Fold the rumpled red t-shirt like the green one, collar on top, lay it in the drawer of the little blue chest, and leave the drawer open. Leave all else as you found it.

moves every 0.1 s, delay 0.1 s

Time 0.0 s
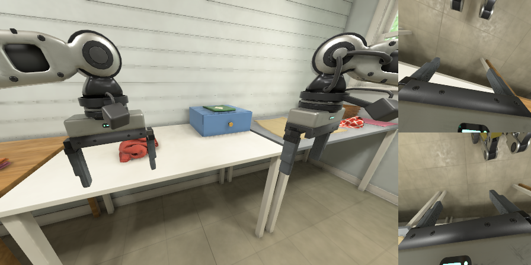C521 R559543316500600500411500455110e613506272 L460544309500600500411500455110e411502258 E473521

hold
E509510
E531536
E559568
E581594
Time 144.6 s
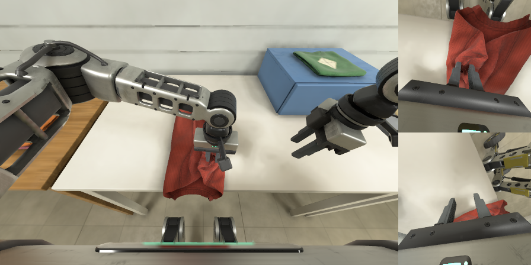C552 R566578300481598507464500407042e629526246 L511599302500600500401500512019e440530310 E500552

L498500500500500500496
L498500500
L498500500500500500497
L498500500
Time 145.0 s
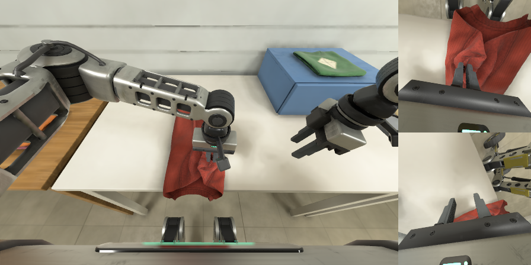C552 R566578300481598507464500407042e629526246 L510599302500600500401500512009e439530310 E500552

L498500500
L498500500
L498500500
hold
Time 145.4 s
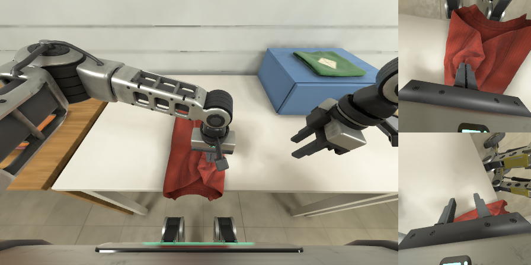C552 R566578300481598507464500407042e629526246 L509599302500600500401500512002e439530310 E500552

hold
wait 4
L498497500
L496495500
L495492500
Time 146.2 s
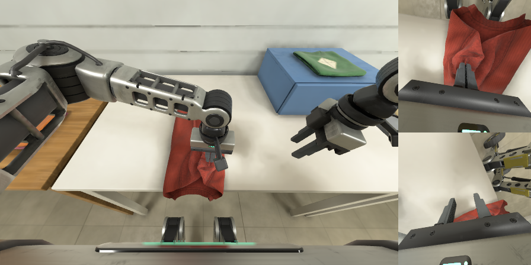C552 R566578300481598507464500407042e629526246 L508599302500600500401500512002e438529310 E500552

L495491500
L494490500
L494490500
L495492500
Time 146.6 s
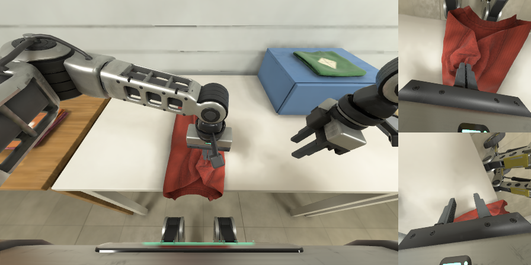C552 R566578300481598507464500407042e629526246 L506595302500600500401500512002e435527309 E500552

L496494500
L497496500
hold
hold
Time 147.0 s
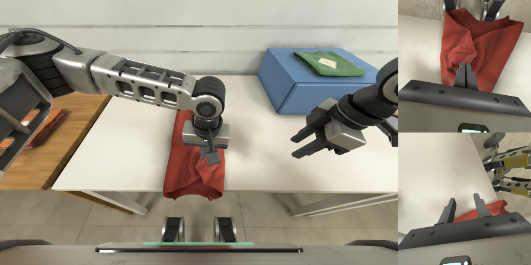C552 R566578300481598507464500407042e629526246 L504592302500600500401500512002e433526309 E500552

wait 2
L497500500
L493500500
L490500501
L488500501
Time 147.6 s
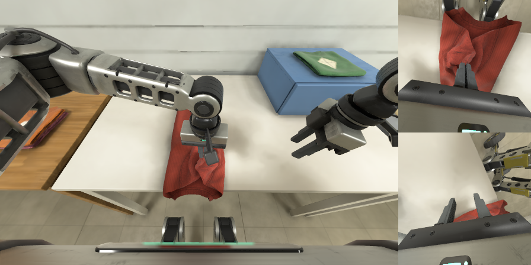C552 R566578300481598507464500407042e629526246 L503592302500600500401500512002e432526309 E500552

L487500501
L487500500
L487502501500500499500
L488505501500500498500
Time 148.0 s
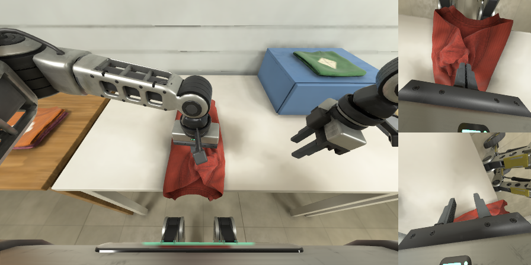C552 R566578300481598507464500407042e629526246 L497592303500600500401500512002e426526308 E500552

L488507501499500497500
L488508501499500496500
L488509501500500496500
L490509501500500496500
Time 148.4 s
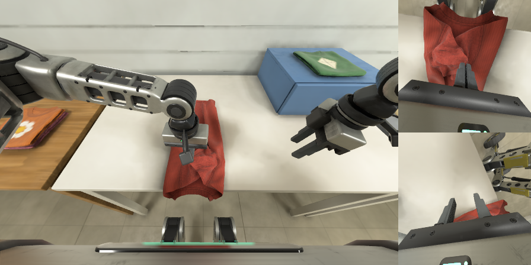C552 R566578300481598507464500407042e629526246 L492595303505600499401505512002e418528305 E500552

L492508501499500497500
L493506501500500497500
hold
L499501500
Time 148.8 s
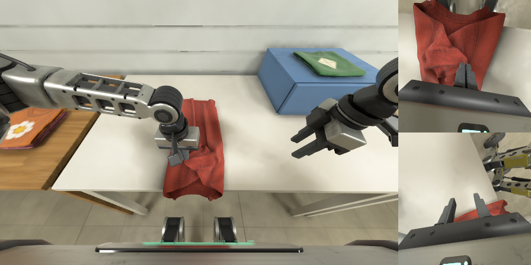C552 R566578300481598507464500407042e629526246 L488598304510599499401510512002e412530302 E500552

hold
hold
L498501500
L497503499499500499500
L496505499
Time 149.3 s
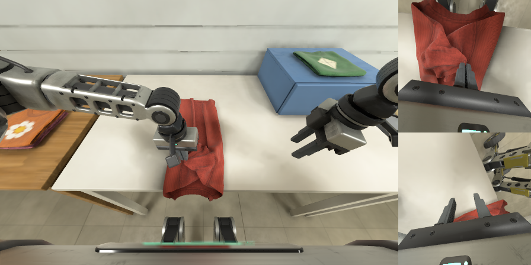C552 R566578300481598507464500407042e629526246 L487599304511599499401511512002e411531302 E500552

L495506499500500499500
L494506498500500499500
L494506498500500499500
L494506499500500499500
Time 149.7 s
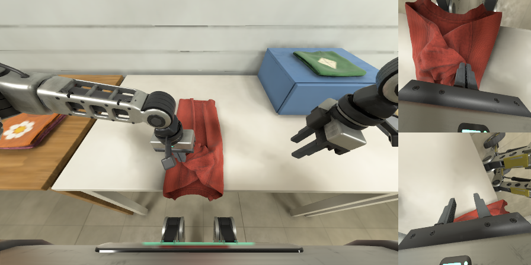C552 R566578300481598507464500407042e629526246 L485601303512599499401512512002e408532301 E500552

L494505499500500499507
L494503500
L494501500500500500509
L493501500
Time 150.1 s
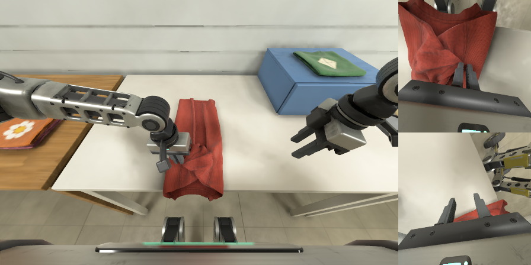C552 R566578300481598507464500407042e629526246 L483603303514599499402514512008e405533299 E500552

L493501500500500500509
L494501500
L495500500500501500503e494497497
L495495500500502500500e497493498
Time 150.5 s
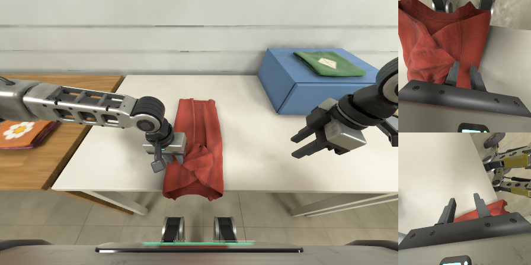C552 R566578300481598507464500407042e629526246 L480604303514599499402514512027e402533297 E500552

L496489499500504500500
L496485498500506500500
L496484498500507500505
L496485497500508500500
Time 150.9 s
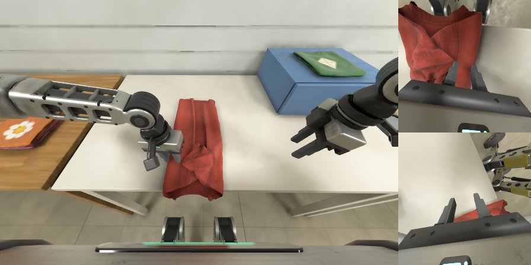C552 R566578300481598507464500407042e629526246 L478600302514599498403514518030e400530296 E500552

L496486497500508500500
L494491498501509500500
L492496497502511500500
L490498497503513499500
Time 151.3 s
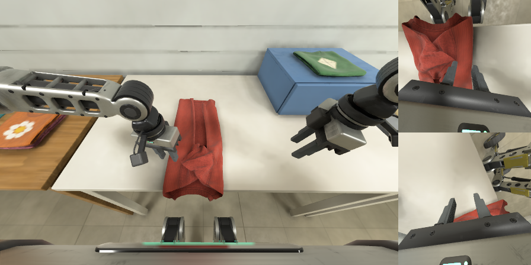C552 R566578300481598507464500407042e629526246 L476594301513599497406514530035e398527294 E500552

L488498497504514499503
L487498496504515499500
L487498496504516499500
L486498496504516499500
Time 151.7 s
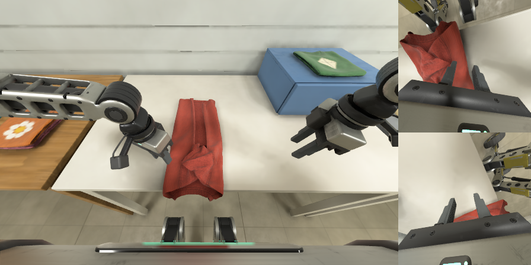C552 R566578300481598507464500407042e629526246 L471593300514599499414513550038e393527289 E500552

L486498497504515499500
L487499497504515499500
L488499496504514499503e488496485
L489499496503513499500
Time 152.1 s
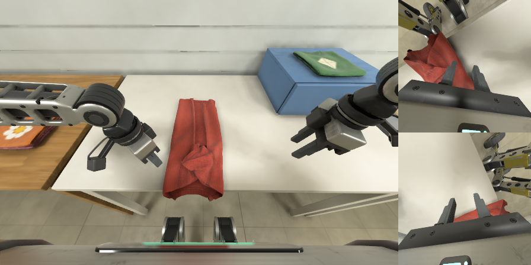C552 R566578300481598507464500407042e629526246 L465592298516599502429510569038e386527283 E500552

L490499497503512500500
L491500498503510500500
L493499499502507500500
L496499499501504500500
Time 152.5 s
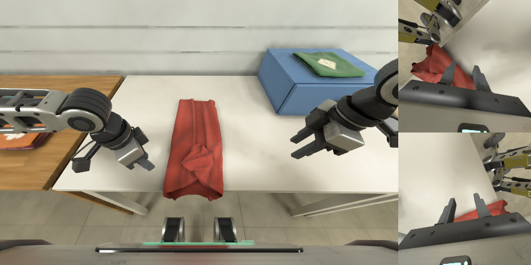C552 R566579300481598507464500407042e629526246 L461593297518598504442507581041e382526277 E500552

hold
hold
hold
R500498500 L500498500
R500491500e500493498 L500491500e500491499
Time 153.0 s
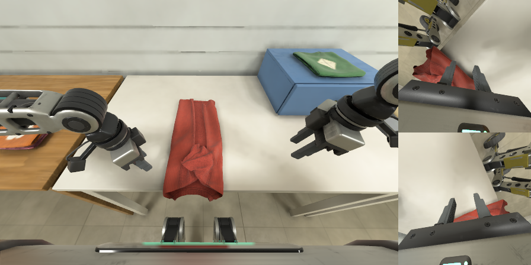C552 R566579300481598507464500407042e629526246 L460592297518598504445507583041e381526276 E500552

R500483500e500485498 L500483500e499483500
R500477500e500481499 L500477500e499480499
R500479500e501482500 L500479500e499482499
R500482500500500500500e500484499 L500483500e499484500
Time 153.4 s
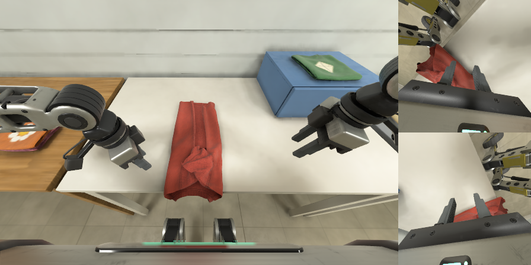C552 R566576300481598508464500407042e629525246 L460590297518598504445507583041e381525275 E500552

R500485500e500485499 L500485500e499485500
R500486500e501485500 L500486500e499485500
R500490500e500485499 L500490500e500486501
Re500490499 Le500491501
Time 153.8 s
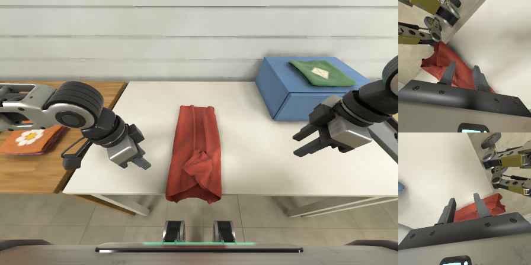C552 R566576300481598508464500407042e629525246 L460589297518598504445507583041e381525275 E500552

hold
hold
hold
hold
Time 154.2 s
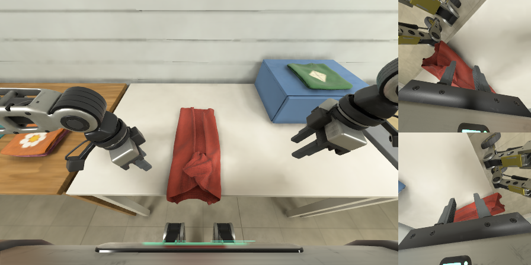C552 R566578300481598508464500407042e629525246 L459591297518598504445507583041e381525276 E500552

R492505500500498499500 L503502499500502500500
R484511499500497498500 L506505498501505501500
R477516498499496497500 L507509498501507502500
R473519498499495497500 L508511497501509503503
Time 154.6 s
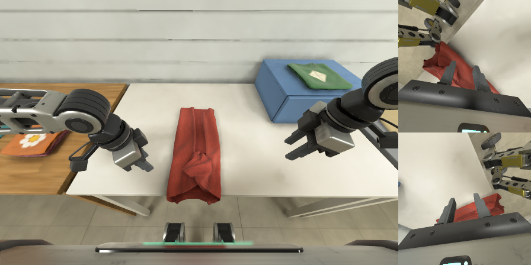C552 R561581299483598507467501406042e628525250 L461593296517598504449505586041e382526277 E500552

R469522498499494497500 L510512496501510503500
R467524498499494496500e481506546 L511512496501510503500
R465525497499494496500e475509549 L511513496501510503500
R464524497499494496500e470508549 L511513496501511503500
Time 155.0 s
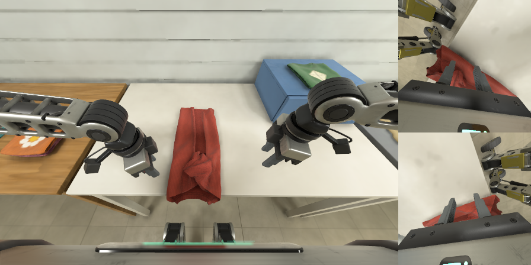C552 R548591299488599504475500403042e622525268 L466598295513599503462502593044e388527284 E500552

R465524497499494496500 L511513495501511503500
R467524497499494496500 L510513495501511503500
R470521497499494496500 L510512495501510503500
R473518496500495497500 L509511495501509503500
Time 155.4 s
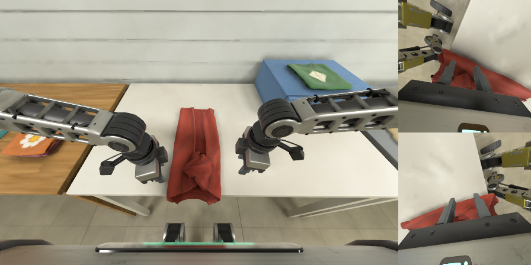C552 R533602297494600501484500401042e608530287 L470604292509600503478499598044e395530291 E500552

R478514493501496499500 L507509493501507502500
R483511489502496501500 L506508491501506500500
R485510485502497501500 L506508488502505500500
R485509482502497501500 L506508488502505500500
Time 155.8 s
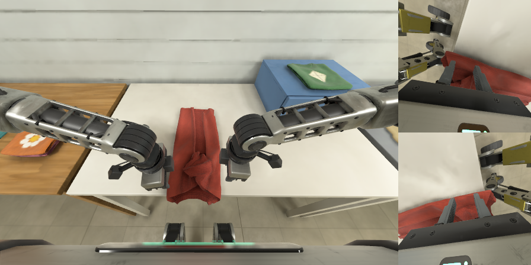C552 R523608294496600502490502400042e596535296 L473608289507600504489497599044e400533296 E500552

R486509481502497501500 L505508487501505500500
R486509480502497501500 L504508487501505500500
R487508481502497501500 L504507488502505500500
R489506482502497501500 L504506488501504500500
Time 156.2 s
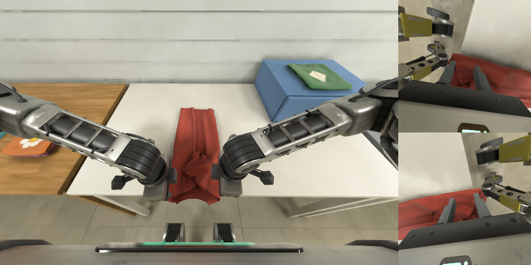C552 R517612285494600505495505400042e589540300 L475612284507600506496495600044e404537297 E500552

R491506485502498501500 L503505490501503500500
R493504488e488505504 L503504493501503500500
R496502493 L502502496
hold
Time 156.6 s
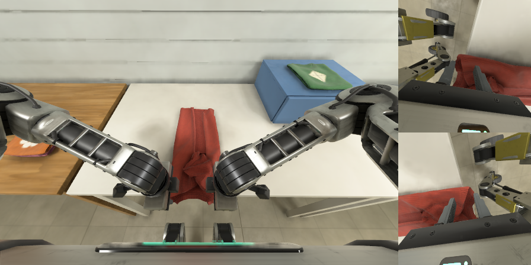C552 R513614279493600507497507400042e583544302 L477614280507599507501493600044e407540299 E500552

hold
hold
R500503500 L499502499
R501506499500499500500 L499505498
R501507497 L499507497
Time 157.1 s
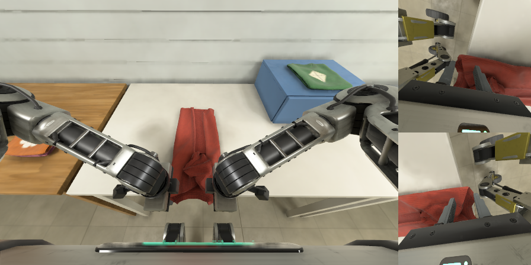C552 R513615279493600507497507400042e582545302 L477615279507599507501493600044e407541299 E500552

R501507497 L499508497
R501508498 L499508498
R500508499 L500508499
R500508500 L500508499
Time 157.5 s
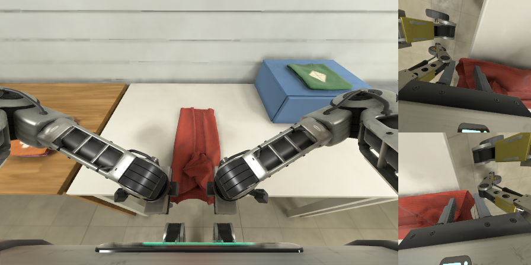C552 R514618278493600507498507400042e582547301 L476618278507599507501493600044e407543298 E500552

R500508500 L500508500
R500507500 L500507500
R500505500500500500503 L500505500
R500503500500500500503
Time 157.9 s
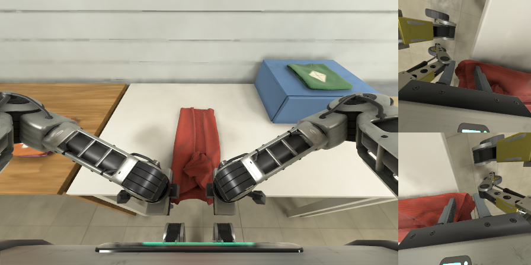C552 R514621278493600507498507400044e582549301 L476621278507600507501493600044e407545298 E500552

hold
R500500500
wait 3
R500500501500500500493 L500500501500500500495
R500500503500500500486 L500500503500500500488
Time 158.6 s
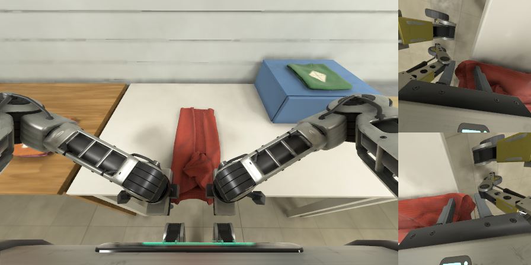C552 R514622278493600507498507400041e582549301 L476621278507599507501493600044e407546298 E500552

R500500503 L500500504e501496501
R500500503500500500494 L500500503500500500494e501495502
R500500503 L500500503
R500500503500500500494 L500500503500500500494
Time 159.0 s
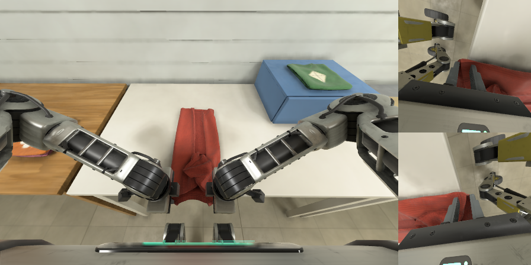C552 R514622279493600507498507400025e582549301 L476622279507599507501493600025e408544298 E500552

R500500504 L500500504
R500500504500500500494 L500500503500500500494
R500500503 L500500503
R500500503500500500495 L500501503500500500495
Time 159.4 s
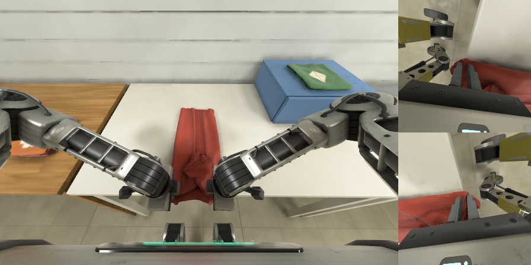C552 R514622281493600507498507400013e583548301 L476621281507599507501493600014e407544298 E500552

R500500503 L500500504
R500500503500500500495 L500500504500500500495
R500501504 L500501503
R500501504 L500501503
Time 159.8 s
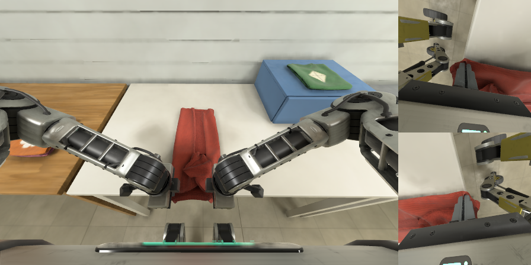C552 R514621282493600507498507400002e583548301 L476621282507600507501493600003e407543298 E500552

L500500502
hold
hold
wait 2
R501495502 L500495503
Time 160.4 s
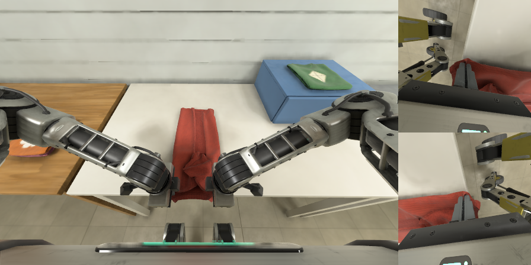C552 R514621283493600507498507400002e583547301 L476621283507599507501493600003e407543298 E500552

R501488505499500500500 L500488506499500500500
R500483508 L501483508
R500480509499500500500 L501480508499500500500
R500478510499500500500 L500478510499500500500
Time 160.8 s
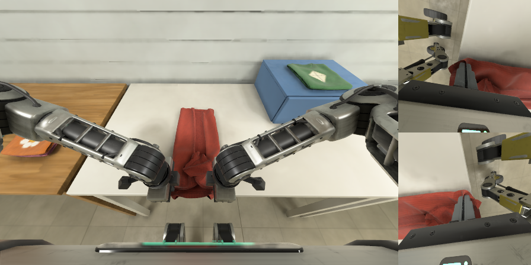C552 R514616285493600506498506400002e585544301 L477616285507600506501494600003e406539298 E500552

R500476510498500500500 L500477511498500500500
R500476511 L500476512
R500476512499500500500 L500476512499500500500
R500476514e505482500 L500476514
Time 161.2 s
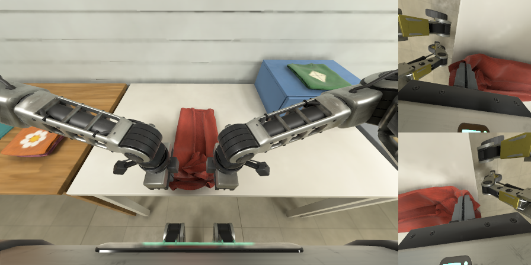C552 R514606290493600504498504400002e587537301 L477605290507600504501496600003e404532298 E500552

R500476517500500501500e504480499 L500476517
R500475519 L500475519500500499500
R500474520500500501500 L501475520
R500474521500500501500 L501474521500500499500
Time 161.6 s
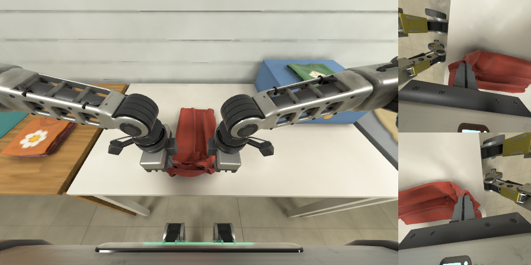C552 R514594297492600504498504400002e589529301 L477594298508600503502496600003e402525297 E500552

R501476522500500501500 L500475522500500499500e498484497
R500476522500500501500 L500476522500500498500
R500477523500500501500 L500477523
R500480525500500501500 L500480526500500499500
